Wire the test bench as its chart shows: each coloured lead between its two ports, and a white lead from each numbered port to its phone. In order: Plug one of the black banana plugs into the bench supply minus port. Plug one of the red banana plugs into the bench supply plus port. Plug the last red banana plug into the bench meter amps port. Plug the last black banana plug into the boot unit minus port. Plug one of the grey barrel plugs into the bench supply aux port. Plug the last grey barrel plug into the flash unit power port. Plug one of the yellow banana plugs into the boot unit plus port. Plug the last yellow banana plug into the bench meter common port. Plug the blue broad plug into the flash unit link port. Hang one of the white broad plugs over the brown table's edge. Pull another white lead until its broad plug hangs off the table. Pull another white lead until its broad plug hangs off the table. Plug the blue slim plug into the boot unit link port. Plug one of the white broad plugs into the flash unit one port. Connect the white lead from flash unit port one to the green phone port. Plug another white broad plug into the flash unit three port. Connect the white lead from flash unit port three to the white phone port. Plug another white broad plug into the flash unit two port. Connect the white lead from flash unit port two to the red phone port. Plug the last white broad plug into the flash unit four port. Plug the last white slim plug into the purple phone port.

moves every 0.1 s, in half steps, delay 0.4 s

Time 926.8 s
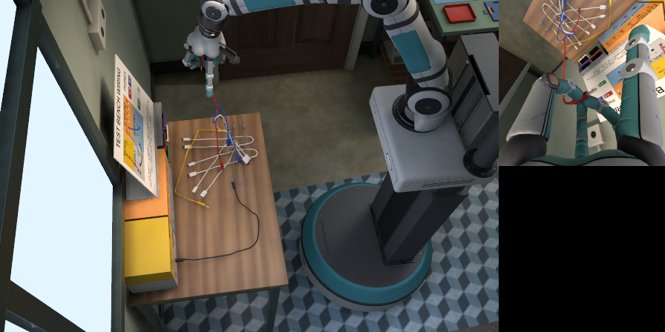C560 R468771498474597505403474502007t500489631i599468641m506509631r493510632l411471645e580683473

hold
hold
R504484497
R505468491500500502500
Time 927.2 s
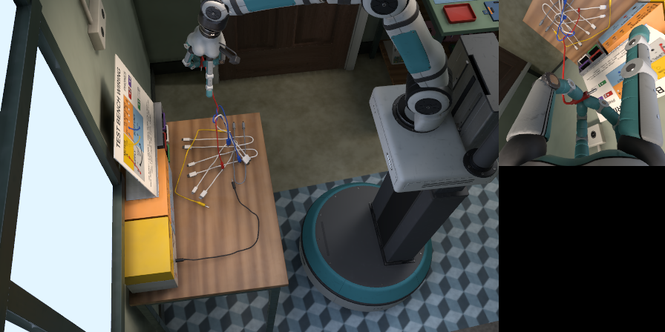C560 R468771498474597505403474502007t500489631i599468641m506509631r493510632l411471645e580683473

R504450482499498506500
R505440474499498506500
R505446460499500506500
R502464448500500504500
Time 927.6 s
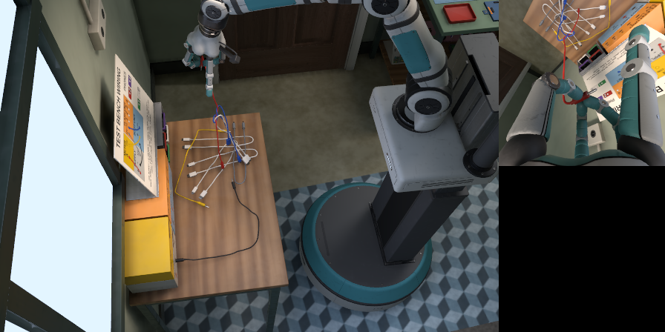C560 R468768497474596505404474502007t500489631i599468641m506509631r493510632l411471645e581682472

R498484437498498502500
R498498431496498501500t500510493m496489492
R498504431496500501500
R500504434496500500500
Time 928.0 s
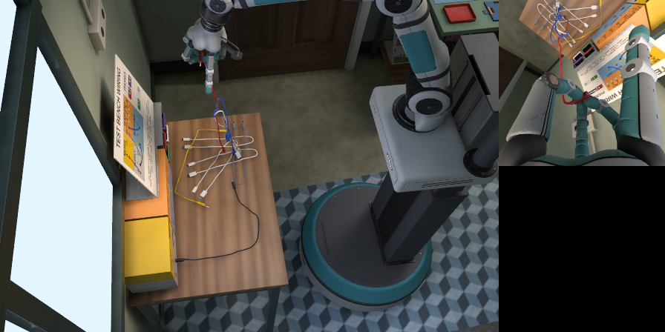C560 R468758488470595504405470502007t500489631i599468641m506509631r493510632l411471645e586679469

R500502448
R500502464498498502500
R500500482
R502498496498500500500
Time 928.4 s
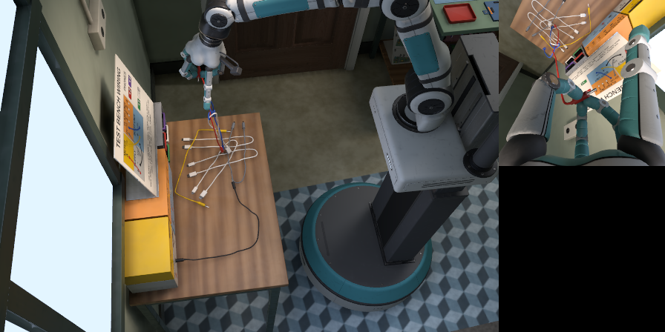C560 R467758475469595502405469502007t500489632i599468641m506509632r493509632l411471645e587678466

hold
R502498502
hold
hold
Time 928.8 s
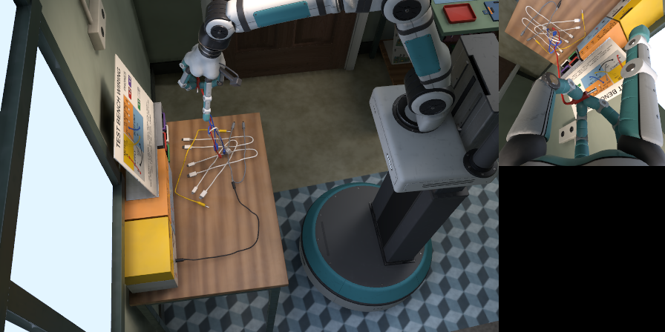C560 R467759468469595501405469502007t500488632i599468641m506509632r493509632l411471645e587678464

hold
hold
hold
hold
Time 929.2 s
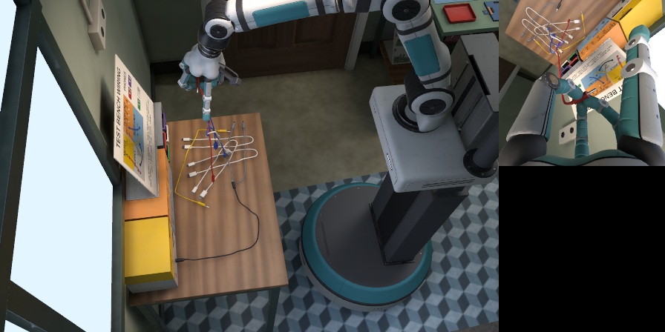C560 R467759468469595500405469502007t500488632i599468641m506509632r493509632l411471645e586678464

hold
hold
hold
hold
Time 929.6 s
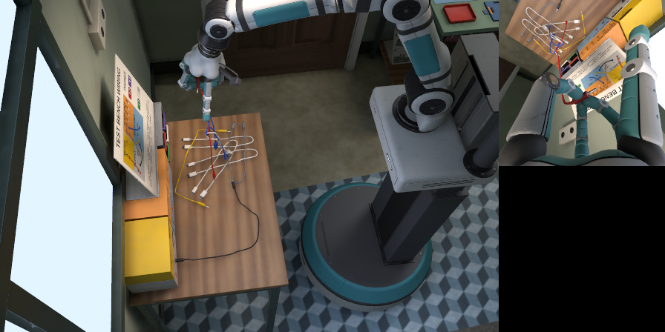C560 R467759468469595500405469502007t500488632i599468641m506509632r493509632l411471645e586678464

hold
hold
hold
hold
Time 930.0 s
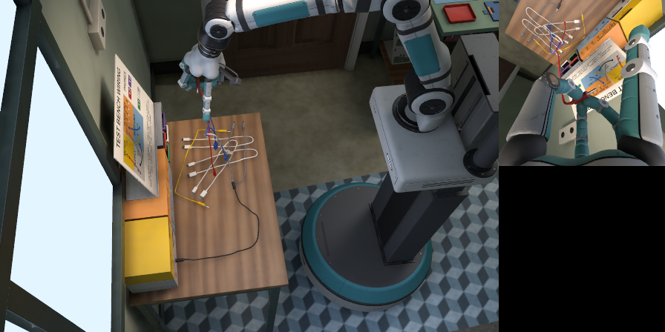C560 R467759468469595500405469502007t500488632i599468641m506509632r493509632l411471645e586678464

hold
hold
hold
hold
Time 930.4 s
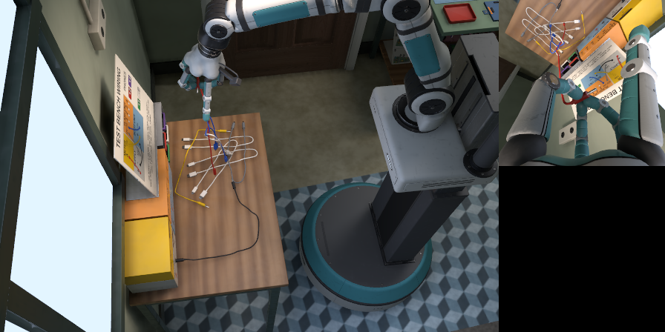C560 R467759468469595500405469502007t500488632i599468641m506509632r493509632l411471645e586678464

hold
hold
hold
hold
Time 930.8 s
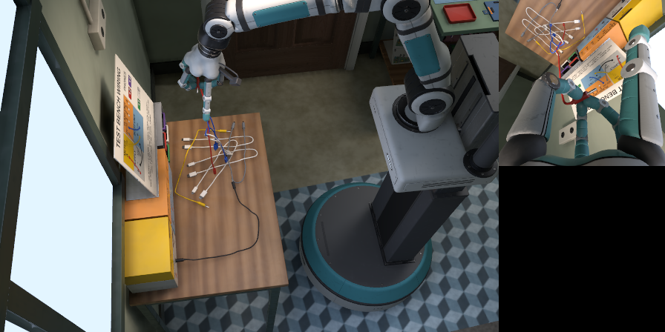C560 R467759468469595500405469502007t500488632i599468641m506509632r493509632l411471645e586678464

hold
hold
hold
hold
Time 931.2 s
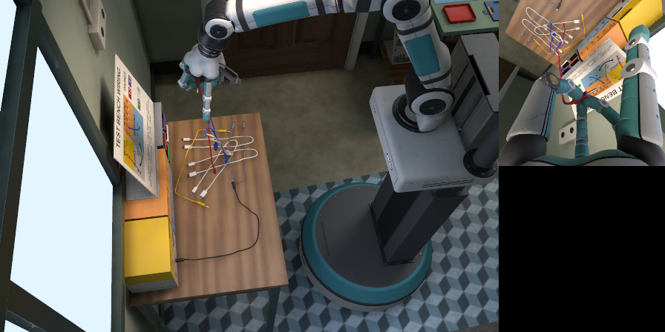C560 R467759468469595500405469502007t500488632i599468641m506509632r493509632l411471645e586678464

Rt499511492m497489492
hold
hold
hold
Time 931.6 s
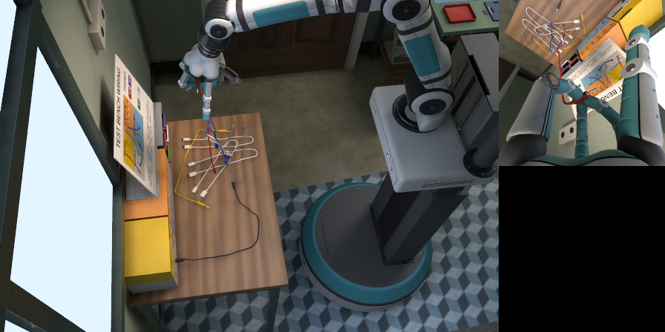C560 R467759468469595500405469502007t500488632i599468641m506509632r493509632l411471645e586678464

hold
hold
hold
hold
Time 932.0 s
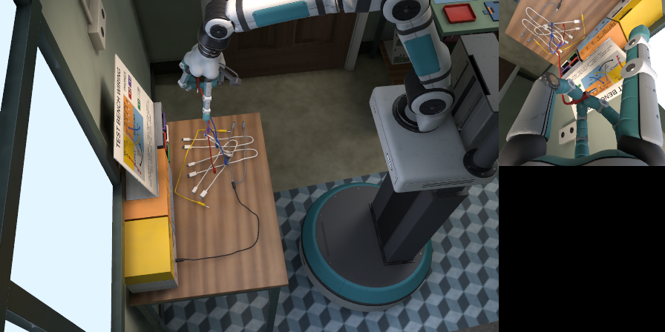C560 R467759468469595500405469502007t500489632i599468641m506509632r493510632l411471645e586678464

hold
hold
hold
hold
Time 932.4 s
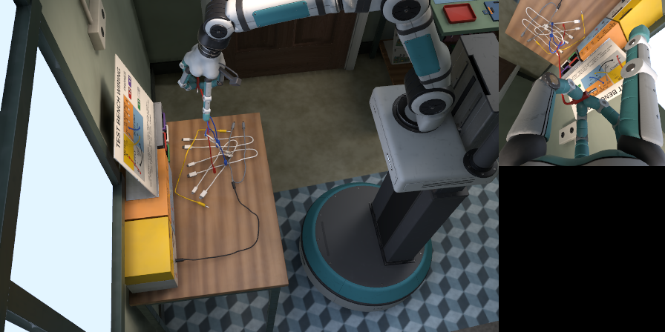C560 R467759468469595500405469502007t500489632i599468641m506509632r493510632l411471645e586678464

hold
R504546502
R504574502
R502500502
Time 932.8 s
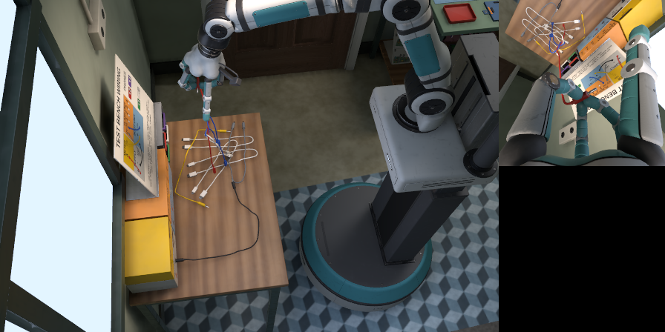C560 R467759468469595500405469502007t500488632i599468641m506509632r493510632l411471645e586678464

R502414500
R506474501
R506570503
R500522502
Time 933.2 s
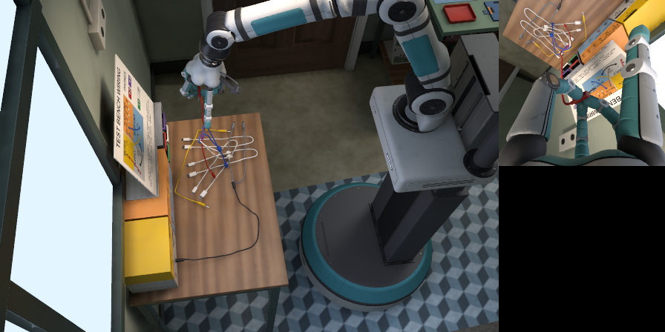C560 R467768468470595500405470502007t500488632i599468641m507508632r493510632l411471646e584679464

R500428502
R506476501
R506570501
R500522502
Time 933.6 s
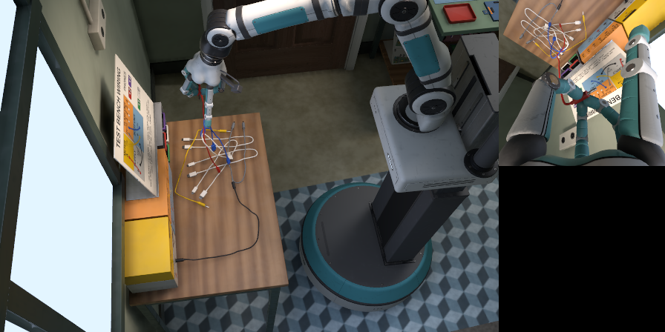C560 R467765468470595500405470502007t500488632i599468641m507508632r493510632l411471646e585679464

R500420502
R506428503
R508496501m497490493r505488490
R502524502
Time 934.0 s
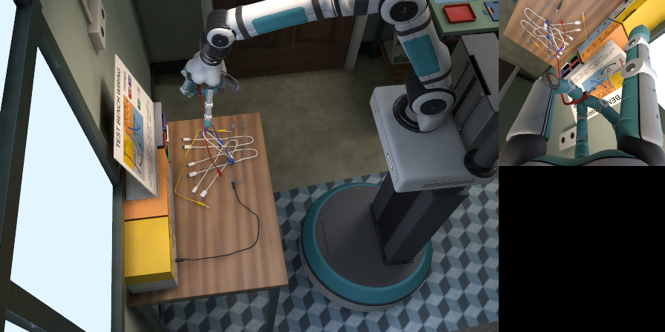C560 R468767468470595500405470502007t500488632i599468641m507508632r493510632l411471646e585679464

hold
hold
hold
hold
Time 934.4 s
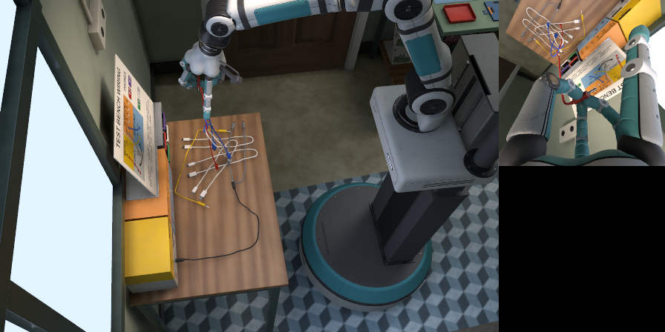C560 R467758468469595500405469502007t500488632i599468641m507508632r493509632l411471646e586678464

hold
hold
hold
hold
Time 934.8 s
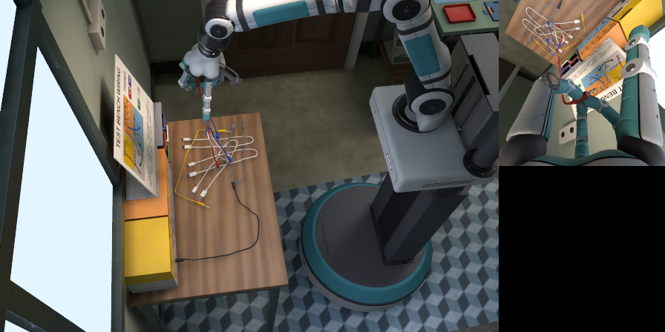C560 R467759468469595500405469502007t500488632i599468641m507508632r493509632l411471646e586678464

hold
hold
hold
hold
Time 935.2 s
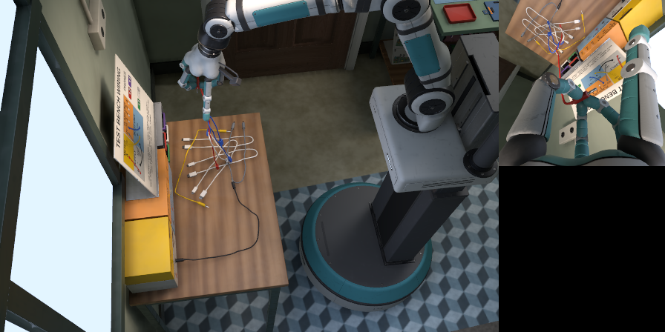C560 R467759468469595500405469502007t500488632i599468641m507508632r493509632l411471646e586678464

hold
hold
hold
hold
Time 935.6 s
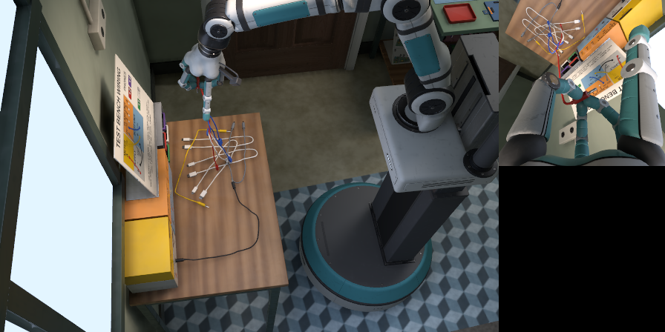C560 R467759468469595500405469502007t500488632i599468641m507508632r493509632l411471646e586678464

hold
hold
hold
R503492490502490500500
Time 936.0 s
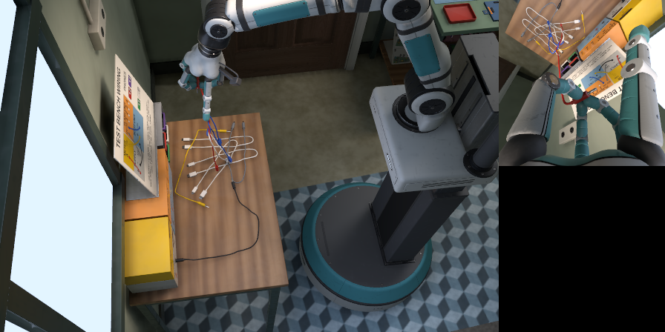C560 R467759468469595500405469502007t500488632i599468641m507508632r493509632l411471646e586678464

R505486476506480501500
R505480458510466501500
R502480448512454499500
R495486443514446500500
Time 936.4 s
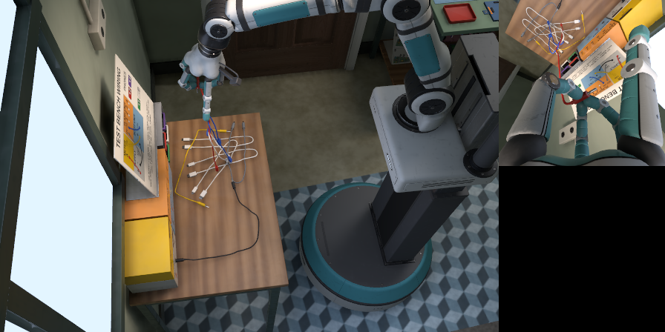C560 R467758467469595500405469499007t500488632i599468641m507508632r493509632l411471646e587678464

R491494440516440500500
R489498440516436500500
R489498440516436502500
R489498442516438502500
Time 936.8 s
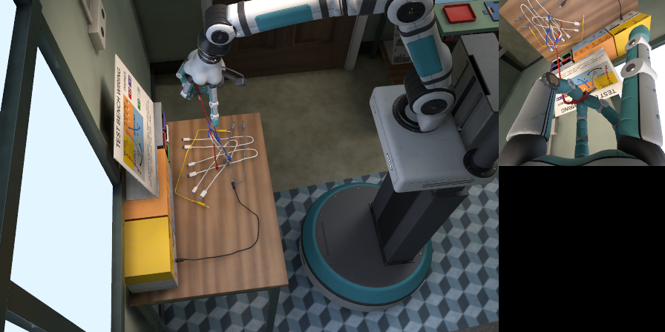C560 R467755456469595499411471466007t500488632i599468641m507508632r493509632l411471646e587678461

R489498442516438502500
R489498444516442504500
R493500447514448504500
R497502455510458503500
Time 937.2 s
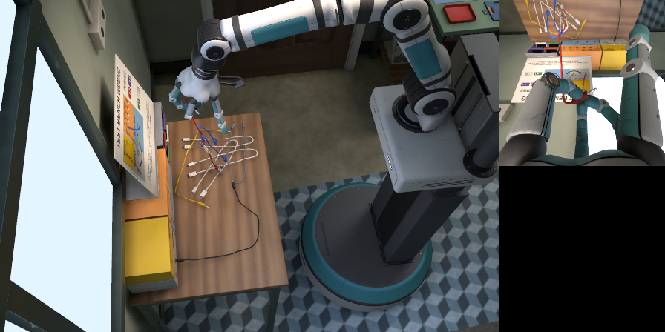C560 R464755443470595496437477425007t500488632i599468641m507508632r493509632l411471646e583680458

R502506464508468503500
R503508472504478502500
R505508478502484500500
R503504490502492500500
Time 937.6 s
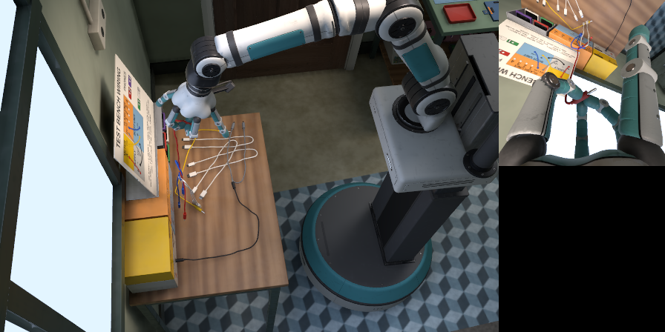C560 R462756431470595494472485405007t500488632i599468641m507508632r493509632l411471646e580682454

R502498498
hold
hold
hold
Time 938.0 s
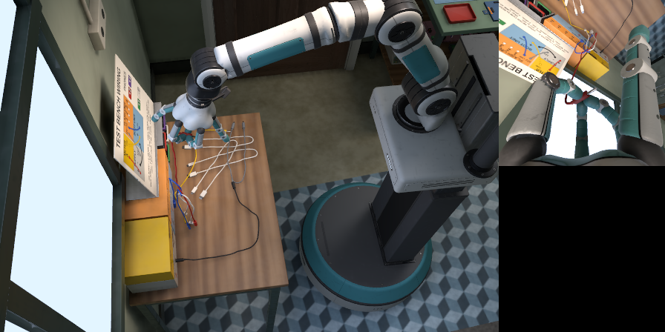C560 R463758425470595493484488402007t500488632i599468641m507508632r493509632l411471646e580682452

hold
hold
R503498504
R503498504500498500500
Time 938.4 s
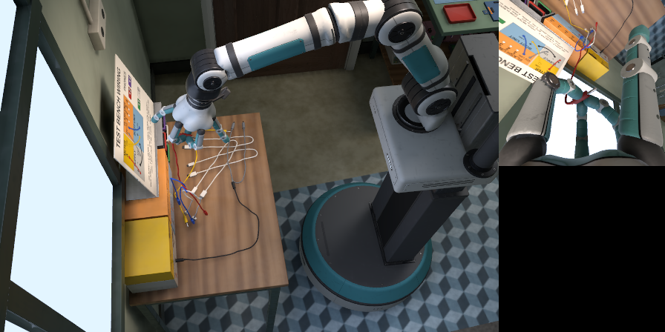C560 R463757425470595493484488402007t500488632i599468641m507508632r493509632l411471646e580682452

hold
hold
hold
hold
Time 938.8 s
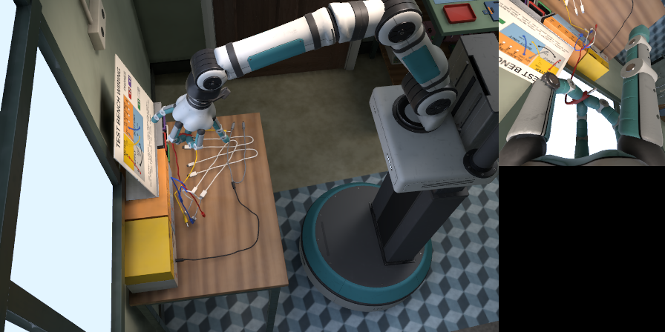C560 R463758425470595493485488402007t500488632i599468641m507508632r493509632l411471646e580682452

hold
hold
hold
hold
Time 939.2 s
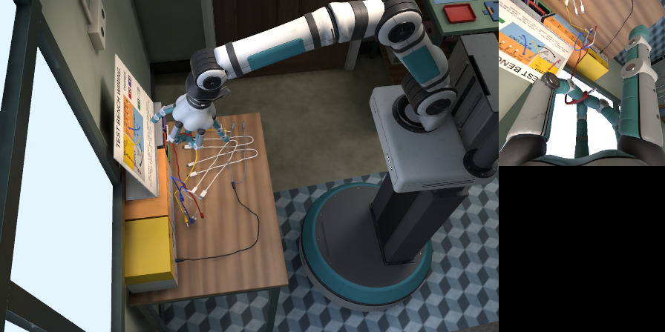C560 R463758425470595493485488402007t500488632i599468641m507508632r493509632l411471646e580682452

hold
hold
hold
Rt499512491m498490494
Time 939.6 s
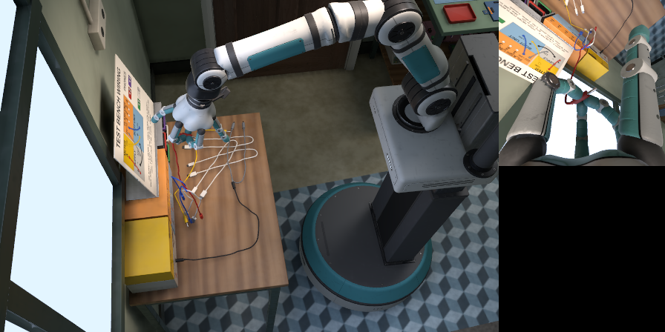C560 R463758425470595493485488402007t500488632i599468641m507508632r493509632l411471646e580682452

hold
hold
hold
hold
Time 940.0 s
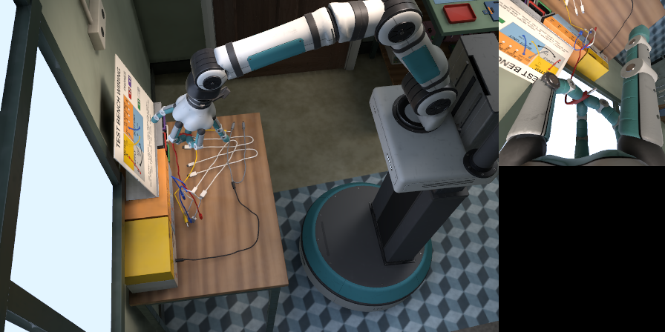C560 R463758425470595493485488402007t500488632i599468641m507508632r493509632l411471646e580682452

hold
hold
hold
hold
